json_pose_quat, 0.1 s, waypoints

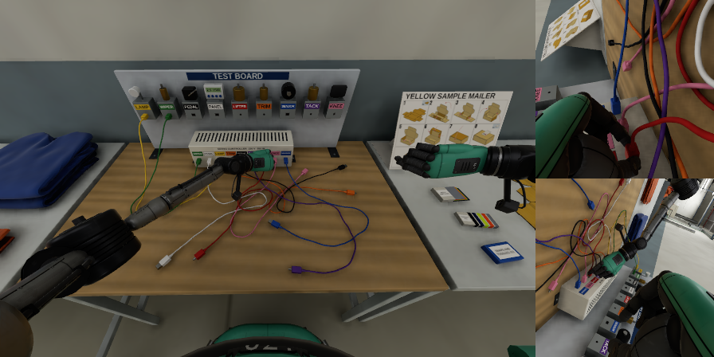R 492 -361 241, 88 29 -37, -34 94 -7, 12, tips 15 28 124, 15 66 125, 7 44 74, -10 40 66, -22 39 60. L 676 13 56, 81 -1 -59, -1 100 -2, 4, tips 16 -33 124, 17 -58 125, 7 -45 63, -10 -44 55, -22 -42 51. Base. Head 0 43. Camera 109 0 566, 69 0 -73, 0 -100 0
{"right": {"position": [0.492, -0.361, 0.241], "rotation": [0.555, -0.162, 0.813, 0.067], "gripper": 0.012, "thumb": [0.015, 0.028, 0.124], "index": [0.015, 0.066, 0.125], "middle": [0.007, 0.044, 0.074], "ring": [-0.010, 0.040, 0.066], "little": [-0.022, 0.039, 0.060]}, "left": {"position": [0.676, 0.013, 0.056], "rotation": [0.455, -0.009, 0.890, -0.009], "gripper": 0.004, "thumb": [0.016, -0.033, 0.124], "index": [0.017, -0.058, 0.125], "middle": [0.007, -0.045, 0.063], "ring": [-0.010, -0.044, 0.055], "little": [-0.022, -0.042, 0.051]}, "base": [0.000, 0.000, 0.000], "head": [0.000, 0.752]}

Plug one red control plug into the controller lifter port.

{"right": {"rotation": [0.554, -0.161, 0.814, 0.065], "gripper": 0.011, "thumb": [0.016, 0.028, 0.124], "index": [0.016, 0.065, 0.125], "little": [-0.021, 0.040, 0.059]}, "left": {"position": [0.683, 0.014, 0.059], "rotation": [0.454, 0.003, 0.891, -0.002], "gripper": 0.000, "thumb": [0.018, -0.054, 0.117], "index": [0.020, -0.036, 0.116], "little": [-0.021, -0.042, 0.051]}, "base": [0.000, 0.000, 0.001], "head": [-0.002, 0.746]}
